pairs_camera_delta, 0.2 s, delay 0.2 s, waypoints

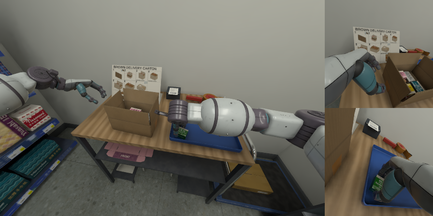R 99 134 649, -1 82 58, 48 -50 72, 49, tips 21 23 153, 30 93 154, 6 93 154. L -384 -63 658, 63 68 37, -20 60 -77, 55, tips 22 -21 153, 29 -96 154, 5 -96 154. Base. Camera 535, 0 -79 -61

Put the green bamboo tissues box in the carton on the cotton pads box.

R: position x=+0 y=+0 z=+0 rotation rx=+0.4 ry=-0.4 rz=-0.4 grip=-14 thumb thumb_x=+1 thumb_y=+10 thumb_z=-1 index index_x=+0 index_y=-9 index_z=-1 middle middle_x=+0 middle_y=-4 middle_z=+0 | L: position x=+1 y=-1 z=+0 grip=-1 thumb thumb_x=+0 thumb_y=+0 thumb_z=+0 index index_x=+0 index_y=+0 index_z=+0 middle middle_x=+0 middle_y=+0 middle_z=+0 | base forward=+0 left=+0 turn_left=+0.0
